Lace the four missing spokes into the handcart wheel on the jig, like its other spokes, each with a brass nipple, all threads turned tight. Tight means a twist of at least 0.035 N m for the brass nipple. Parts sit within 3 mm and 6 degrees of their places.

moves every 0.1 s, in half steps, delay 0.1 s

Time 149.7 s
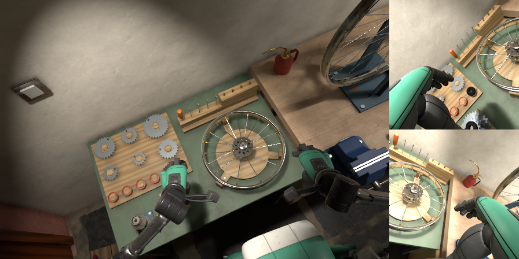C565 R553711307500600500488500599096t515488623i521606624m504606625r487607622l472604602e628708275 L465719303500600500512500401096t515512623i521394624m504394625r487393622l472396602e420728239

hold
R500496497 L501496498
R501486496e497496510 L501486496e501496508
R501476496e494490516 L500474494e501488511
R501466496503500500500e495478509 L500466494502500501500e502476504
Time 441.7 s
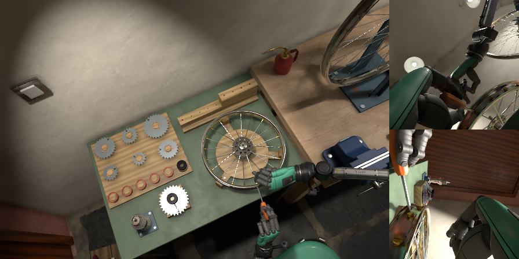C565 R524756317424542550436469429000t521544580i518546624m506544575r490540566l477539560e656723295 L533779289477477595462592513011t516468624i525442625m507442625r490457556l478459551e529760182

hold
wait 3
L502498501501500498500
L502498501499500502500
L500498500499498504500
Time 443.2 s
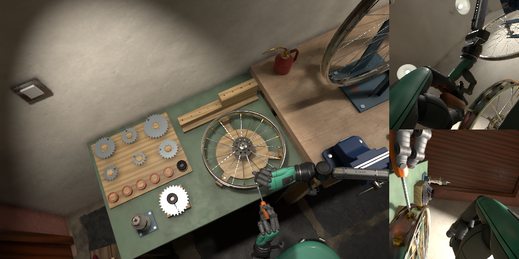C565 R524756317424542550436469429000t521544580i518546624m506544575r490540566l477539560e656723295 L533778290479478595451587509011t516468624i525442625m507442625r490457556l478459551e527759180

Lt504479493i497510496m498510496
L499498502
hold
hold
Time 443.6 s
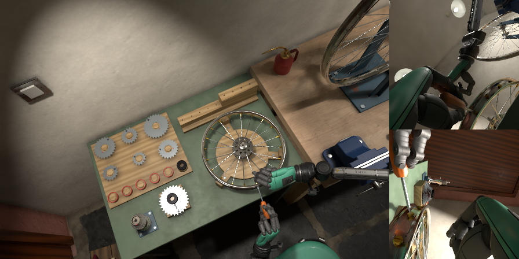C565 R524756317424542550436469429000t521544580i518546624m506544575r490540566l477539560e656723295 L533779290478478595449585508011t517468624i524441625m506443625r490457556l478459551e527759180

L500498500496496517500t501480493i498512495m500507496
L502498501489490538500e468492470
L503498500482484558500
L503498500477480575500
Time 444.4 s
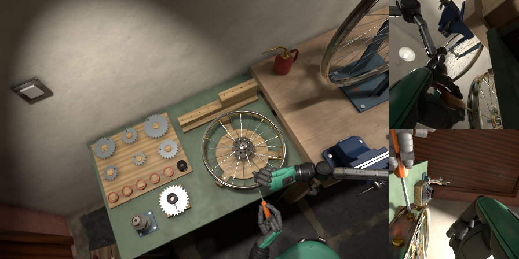C565 R524756317424542550436469429000t521544580i518546624m506544575r490540566l477539560e656723295 L533778290475482595406528480011t517468624i524441625m506443624r490457556l478459551e515755164

L498500499475484584500t500480493i497511496
L498502499475482581500
L498500499480486567500
L498500499485490548500
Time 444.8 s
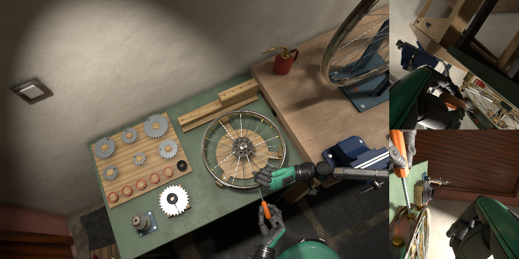C565 R524756317424542550436469429000t521544580i518546624m506544575r490540566l477539560e656723295 L533778290474483595412463469011t517468624i524441625m505442624r490457556l478459551e509751158

L500500500491494526500
hold
hold
hold
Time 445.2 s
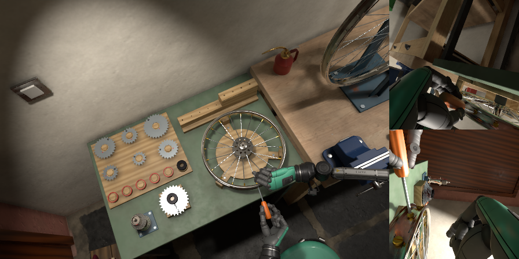C565 R524756317424542550436469429000t521544580i518546624m506544575r490540566l477539560e656723295 L533778290473484595425441469011t516468624i523441625m505442624r490457556l478459551e506749159

Lt499480493m500508497
hold
hold
L500500500
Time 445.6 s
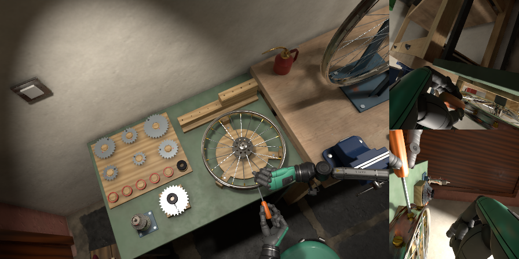C565 R524756317424542550436469429000t521544580i518546624m506544575r490540566l477539560e656723295 L533778290473484595425442469011t515467624i523441625m506442625r490457556l478459551e506749159

hold
hold
L500500500495496515500
L501500498492494528500
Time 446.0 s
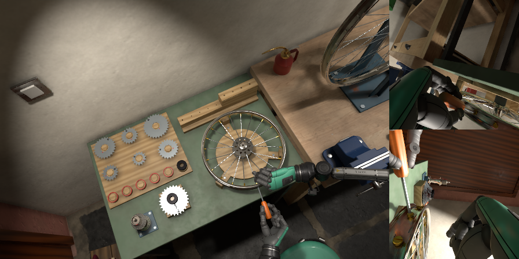C565 R524756317424542550436469429000t521544580i518546624m506544575r490540566l477539560e656723295 L533778290473484595425442469011t515467624i523441625m506442625r490457556l478459551e506749159

L501498498494496519500
hold
hold
L500500500495498515500
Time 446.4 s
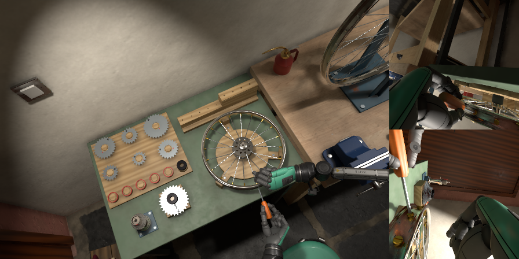C565 R524756317424542550436469429000t521544580i518546624m506544575r490540566l477539560e656723295 L533778290472484595434432469011t515467624i523441625m506442625r490457556l478459551e505748160

L500500500492494528500
L500500500495496522500
hold
hold
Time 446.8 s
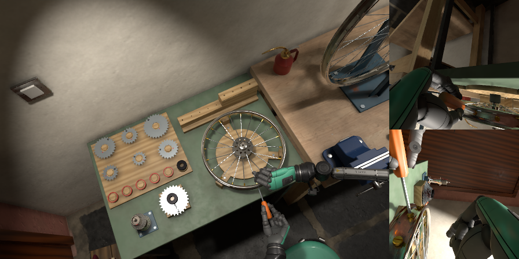C565 R524756317424542550436469429000t521544580i518546624m506544575r490540566l477539560e656723295 L533778290472484595444422470011t515467624i523441625m506442625r490457556l478459551e503748162

L498500499495496515500
L500500500491494526500
L503498500493496520500e503504508
L501498498
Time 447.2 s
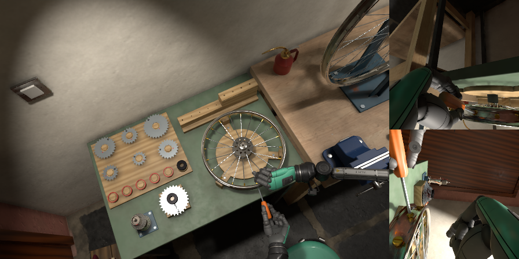C565 R524756317424542550436469429000t521544580i518546624m506544575r490540566l477539560e656723295 L533778290472484595455415472011t515467624i523441625m506442625r490457556l478459551e503748164

hold
hold
L500500500495496515500
L500500500492494528500
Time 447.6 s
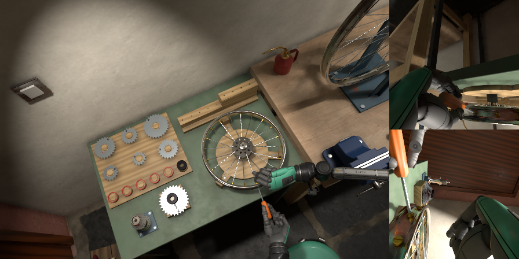C565 R524756317424542550436469429000t521544580i518546624m506544575r490540566l477539560e656723295 L533778290472484595457414473011t515467624i523441625m506442625r490457556l478459551e504748164

L501498498494496519500
L501500498498498506500
L500500500
hold
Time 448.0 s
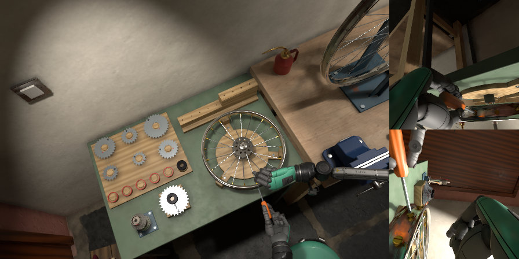C565 R524756317424542550436469429000t521544580i518546624m506544575r490540566l477539560e656723295 L533778290471484594468409475011t516467624i523441625m506442625r490457556l478459551e504749166

Lt499481493i498512495
hold
L501500498499500504500
L501500498497496516500
L501498498492494525500
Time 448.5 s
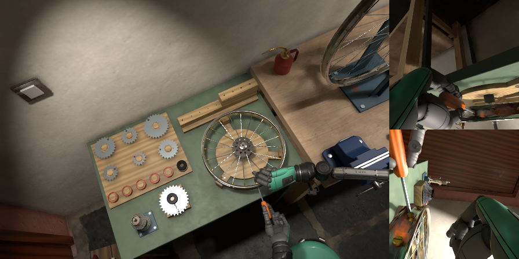C565 R524756317424542550436469429000t521544580i518546624m506544575r490540566l477539560e656723295 L533778290471484594469408475011t516467624i523441625m506442625r490457556l478459551e504749166

L500498500493496520500
hold
Lt496481493
hold
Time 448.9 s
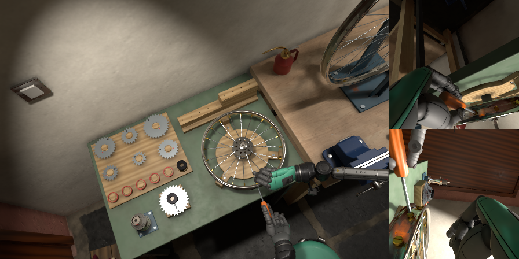C565 R524756317424542550436469429000t521544580i518546624m506544575r490540566l477539560e656723295 L533778290471484594481404478011t517468624i524441625m505443625r490457556l478459551e505750168

hold
L501500498495496515500
L501500498492494528500
L500500500493494520500
Lt495481493
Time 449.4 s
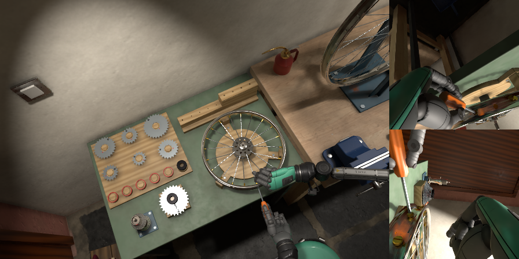C565 R524756317424542550436469429000t521544580i518546624m506544575r490540566l477539560e656723295 L533778290471483594493402481011t517467624i524440625m505443625r490457556l478459551e507751170

hold
hold
Lt493481493
L501500498503502497500
L500500497508506475500
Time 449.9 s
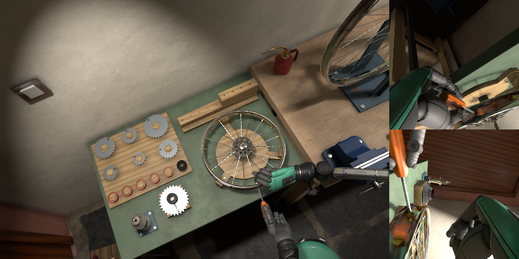C565 R524756317424542550436469429000t521544580i518546624m506544575r490540566l477539560e656723295 L533778290470484594494402481011t517467624i524440625m505443625r490457556l478459551e507751171

L500500497515510449500
L500500497519512438500
L500498497518514439500
L500498497511510462500
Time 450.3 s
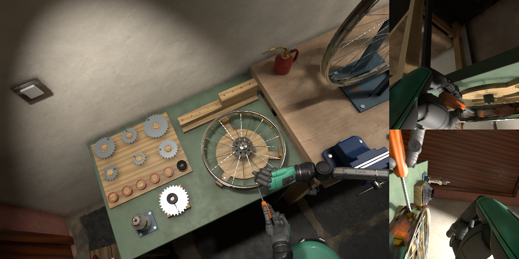C565 R524756317424542550436469429000t521544580i518546624m506544575r490540566l477539560e656723295 L533778290471484594463411473011t512467624i524441625m505442625r490457556l478459551e504749165

L501500498505504485500t501482494i498511496m500510495
L501500498
hold
hold
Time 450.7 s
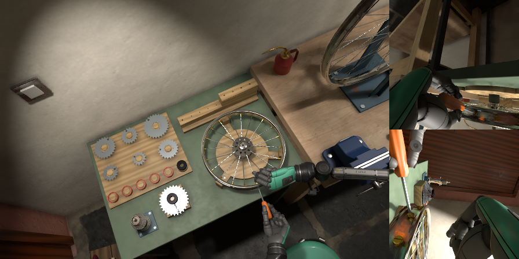C565 R524756317424542550436469429000t521544580i518546624m506544575r490540566l477539560e656723295 L533778290472484595447420471011t511468624i523443625m506441625r490457556l478459551e503748163

L501500498505502485500t503481493
L501500498509506471500
L500500497507504477500
L498498499t504481494
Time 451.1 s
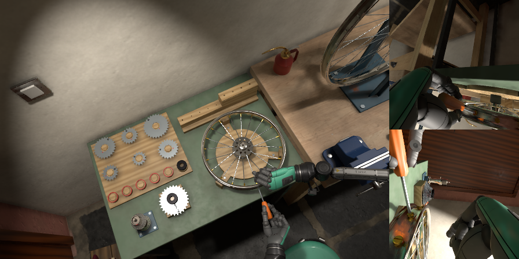C565 R524756317424542550436469429000t521544580i518546624m506544575r490540566l477539560e656723295 L533778290472484595441425470011t511468624i524443625m506441625r490457556l478459551e504748161

hold
hold
L502498501500502500500t505481493
hold
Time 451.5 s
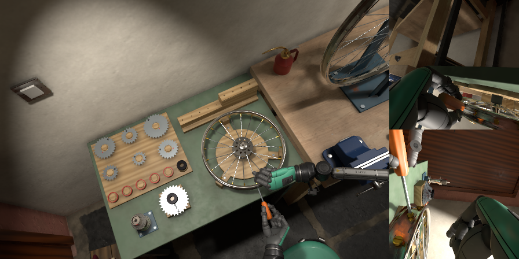C565 R524756317424542550436469429000t521544580i518546624m506544575r490540566l477539560e656723295 L533778290472484595436430469011t511468624i524443625m506441625r490457556l478459551e505748160

hold
L500500500505502485500
L500500500508506472500
L500500500507504480500
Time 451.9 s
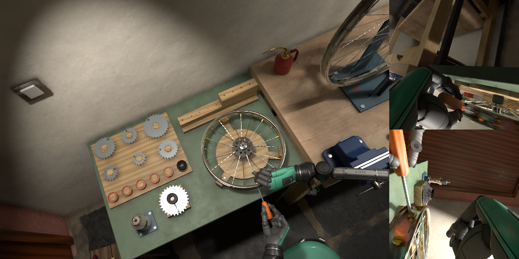C565 R524756317424542550436469429000t521544580i518546624m506544575r490540566l477539560e656723295 L534778290473484595432433469011t512468623i524442625m506441625r490457556l478459551e505748160

Lt505481494
hold
hold
L500500500504504483500
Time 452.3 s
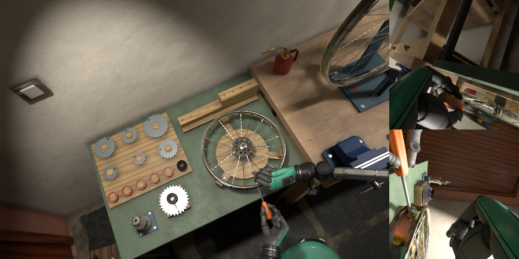C565 R524756317424542550436469429000t521544580i518546624m506544575r490540566l477539560e656723295 L533778290473484595426441468011t513468624i524442625m506442625r490457556l478459551e506749159

L500498500508506470500
L497498500507504477500
L499500502504502493500
L500500500t505480493
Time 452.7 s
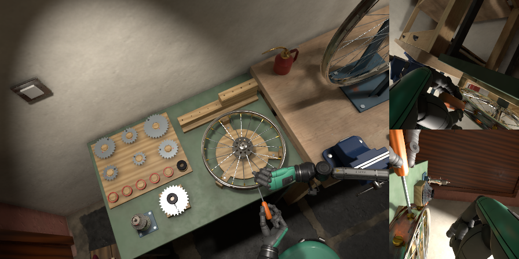C565 R524756317424542550436469429000t521544580i518546624m506544575r490540566l477539560e656723295 L533778290473484595417453469011t513468624i524442625m506442625r490457556l478459551e508750158

hold
hold
L500500500505504485500
L500500500508506472500
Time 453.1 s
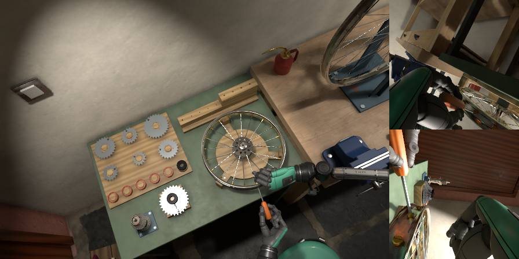C565 R524756317424542550436469429000t521544580i518546624m506544575r490540566l477539560e656723295 L533778290473483595417454469011t515468624i524442625m506442625r490457556l478459551e508750158

L500500500505504478500
L500498500
hold
hold
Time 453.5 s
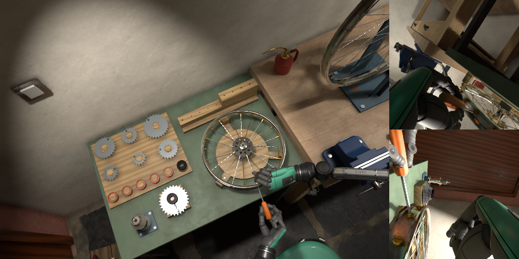C565 R524756317424542550436469429000t521544580i518546624m506544575r490540566l477539560e656723295 L533778289474484595411467470011t515468624i524442625m506442625r490457556l478459551e510751157

L500500500505502485500
L499500502509506474500
L499498502506504481500
L500498500
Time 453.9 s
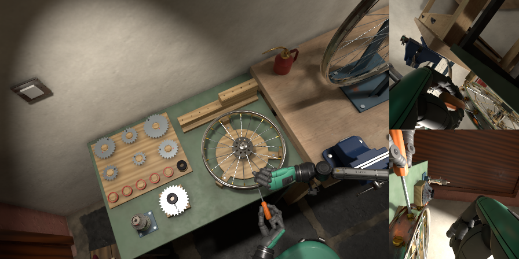C565 R524756317424542550436469429000t521544580i518546624m506544575r490540566l477539560e656723295 L533778290474483595407479471011t515468624i524442625m506442624r490457556l478459551e511752158

hold
hold
L502500501505504485500
L502500501508506472500
L499500502507504480500
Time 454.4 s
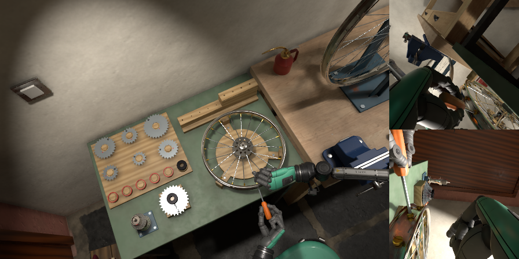C565 R524756317424542550436469429000t521544580i518546624m506544575r490540566l477539560e656723295 L534778290474483595405484472011t515468624i524442625m506442624r490457556l478459551e512752158

hold
hold
hold
L501498498497498510500
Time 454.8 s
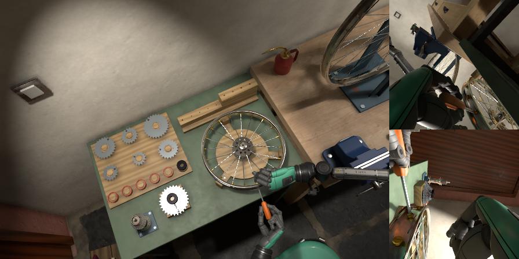C565 R524756317424542550436469429000t521544580i518546624m506544575r490540566l477539560e656723295 L533778290475483595404493473011t515468624i524442625m506442624r490457556l478459551e513753159

L504498498492494525500
L504500498484490549500
L501500498478486571500
L498498499477484573500
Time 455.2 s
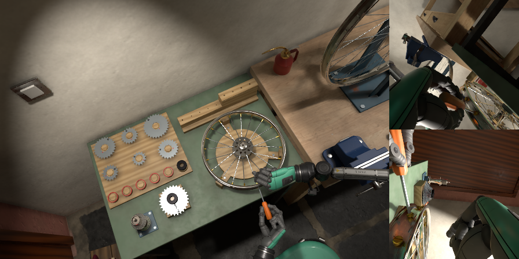C565 R524756317424542550436469429000t521544580i518546624m506544575r490540566l477539560e656723295 L534778289474484595409473470011t515468624i524442625m506442624r490457556l478459551e511752157

L498498499482486561500
L498500499488492535500e484492513
L500500500495498512500
hold
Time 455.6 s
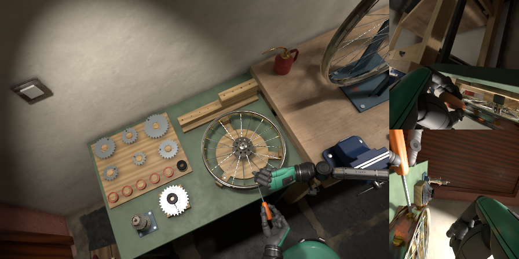C565 R524756317424542550436469429000t521544580i518546624m506544575r490540566l477539560e656723295 L534778289472484595432433469011t515468624i524442625m506442624r490457556l478459551e505749160

hold
L498500499494496513500
L497498500491494526500
L499498502493496523500
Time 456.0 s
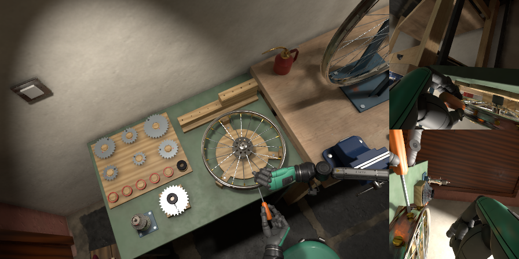C565 R524756317424542550436469429000t521544580i518546624m506544575r490540566l477539560e656723295 L534778289472484595434432469011t515468624i524442625m506442624r490457556l478459551e504748160

L500500500495498515500
Lt503480493i497512495m500508496
L500498500
hold
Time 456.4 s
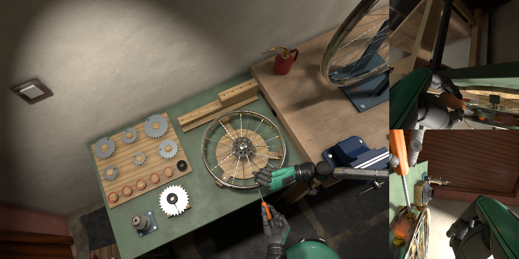C565 R524756317424542550436469429000t521544580i518546624m506544575r490540566l477539560e656723295 L533778289472485595446421471011t515468624i523442625m506442624r490457556l478459551e503747162

L500500503
L500500503499498502500
hold
hold
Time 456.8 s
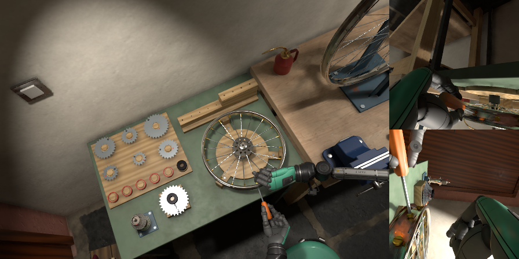C565 R524756317424542550436469429000t521544580i518546624m506544575r490540566l477539560e656723295 L533778290472485595446421471011t515468624i523441625m506442624r490457556l478459551e503748163

L499498502501502498500
L499498502501502496500
L499498502501500496500
L500498503502500494500
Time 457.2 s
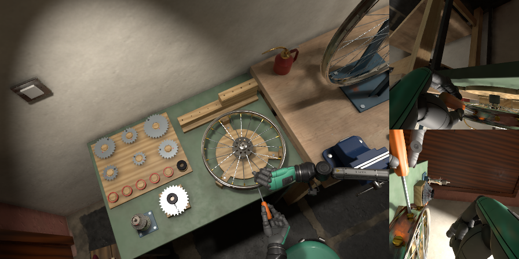C565 R524756317424542550436469429000t521544580i518546624m506544575r490540566l477539560e656723295 L533778290472485595446421471011t515468624i523441625m506442624r490457556l478459551e502747163

L500500503504502493500
hold
hold
hold
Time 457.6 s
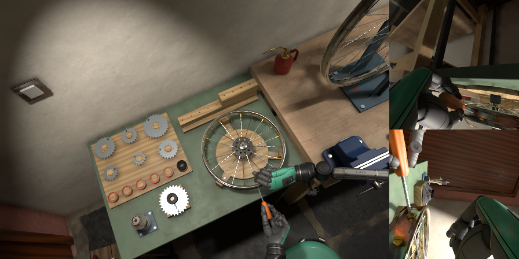C565 R524756317424542550436469429000t521544580i518546624m506544575r490540566l477539560e656723295 L533778290472485595442424470011t515468624i523442625m506442624r490457556l478459551e503748162

L499498502497500503500
L500500500498498506500
L500500500499498507500
L500500500498500506500
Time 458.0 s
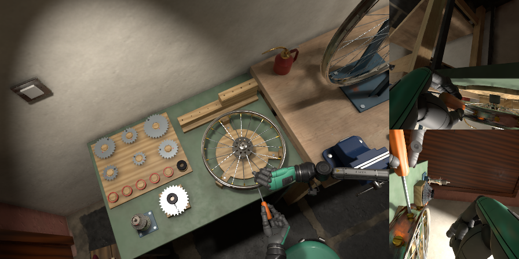C565 R524756317424542550436469429000t521544580i518546624m506544575r490540566l477539560e656723295 L533778290472485595444423471011t515468624i523441625m506442624r490457556l478459551e503748162

L501500498498500506500
L502500501
Lt502480493i499512496m500508497
L500498500
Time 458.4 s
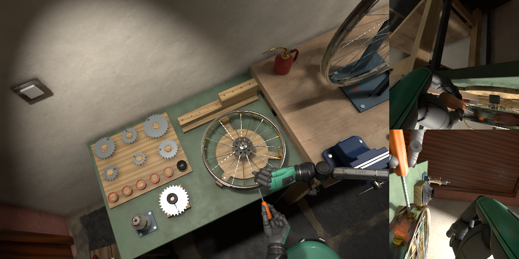C565 R524756317424542550436469429000t521544580i518546624m506544575r490540566l477539560e656723295 L534778290472485595447420471011t515468624i523441625m506442624r490457556l478459551e503748163

hold
hold
hold
hold
L500500500501500496500
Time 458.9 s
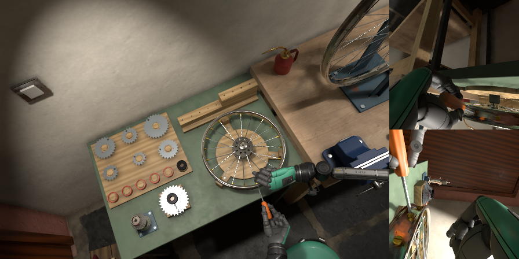C565 R524756317424542550436469429000t521544580i518546624m506544575r490540566l477539560e656723295 L533778290472485595447420471011t514468624i524442625m506442625r490457556l478459551e502747163

L499500502502500491500
L499498502503502487500
L500498500507506480500
L500500500509506471500
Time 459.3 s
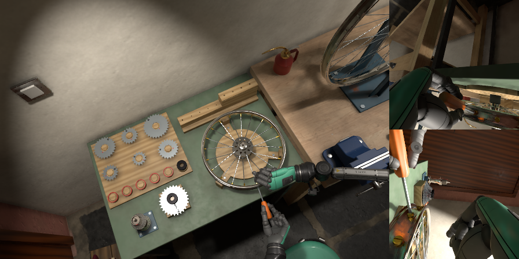C565 R524756317424542550436469429000t521544580i518546624m506544575r490540566l477539560e656723295 L533778290472485595440426470011t514468624i524442625m506442625r490457556l478459551e503748162

L500500500509506468500
L500500500509506471500
L500500500507504482500
hold
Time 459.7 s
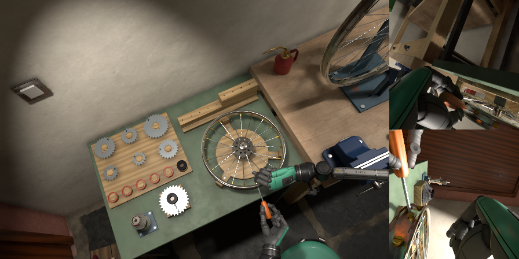C565 R524756317424542550436469429000t521544580i518546624m506544575r490540566l477539560e656723295 L533778290473485595424442469011t514468624i524442625m506442625r490457556l478459551e505748160

hold
L500500500502502491500
L500500500505504485500
L500498500503502490500
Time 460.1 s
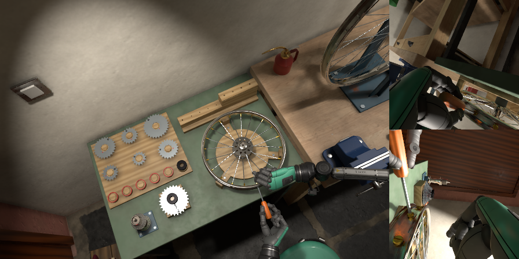C565 R524756317424542550436469429000t521544580i518546624m506544575r490540566l477539560e656723295 L533778290473485595422445469011t514468624i524442625m506442625r490457556l478459551e506749159

hold
Lt504480493i497512495
L500500500
hold
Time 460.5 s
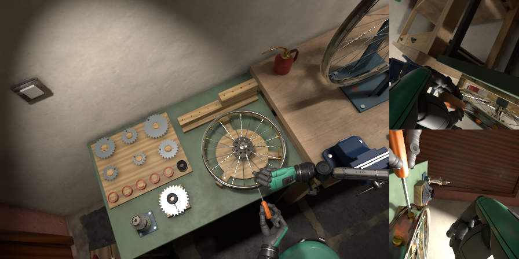C565 R524756317424542550436469429000t521544580i518546624m506544575r490540566l477539560e656723295 L533778290473484595419450469011t515468624i524442625m506442625r490457556l478459551e507749159

hold
R506500505488508492500 L501500498497498510500
R511502512476516485500 L501500496494496519500
R511502515473520482500 L502500491495496515500
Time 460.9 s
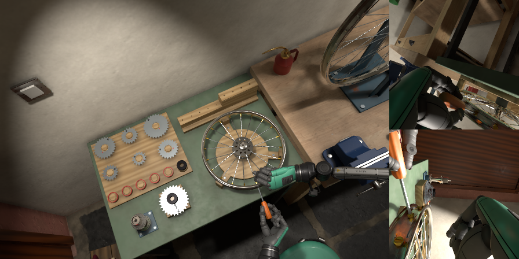C565 R525756318428548551432468434000t521544580i518546624m506544575r490540566l477539560e656721296 L534778290473484595423445469011t515468624i524442625m506442625r490457556l478459551e506749159

R512504513472520481500 L503502490
R514504515473520479500 L505502485501502493500
R514504515474520481500 L502498483506506481500
R511504515473520482500 L495496485514514454500
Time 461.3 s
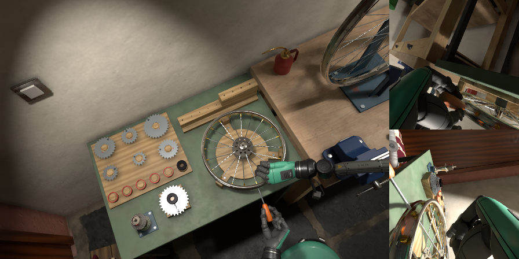C565 R528758321442565549420467450000t521544580i518546624m506544575r490540566l477539560e654704303 L534779288473485595424443469011t515468624i524442625m506442625r490457556l478459551e506749157

R513504516472520481500 L486498488520522428500
R513504516473520479500 L487498494524522417500
R511506518473520479500 L493498499523520415500
R511508515474518481500 L499500502523520415500e526524541
